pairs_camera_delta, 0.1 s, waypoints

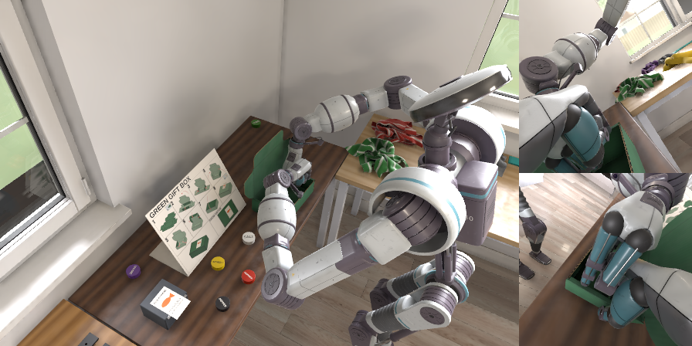R 163 24 1894, 15 55 82, -55 74 -39, 7, tips 22 42 152, 30 70 152, 6 70 155. L 208 19 1829, 29 34 89, -49 86 -16, 0, tips 30 -55 100, 26 -61 154, 8 -54 93. Base. Camera 1361, 1 -72 -69

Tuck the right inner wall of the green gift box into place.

R: position x=-1 y=+6 z=+9 rotation rx=-0.4 ry=+0.4 rz=+0.1 grip=-7 thumb thumb_x=+3 thumb_y=+31 thumb_z=-12 index index_x=+0 index_y=-15 index_z=-5 middle middle_x=+1 middle_y=-13 middle_z=-6 | L: position x=-1 y=+22 z=+20 rotation rx=-2.1 ry=-1.2 rz=+1.2 thumb thumb_x=+0 thumb_y=+0 thumb_z=+0 index index_x=+6 index_y=+25 index_z=-12 middle middle_x=+0 middle_y=+0 middle_z=+0 | base forward=+0 left=+0 turn_left=+0.0
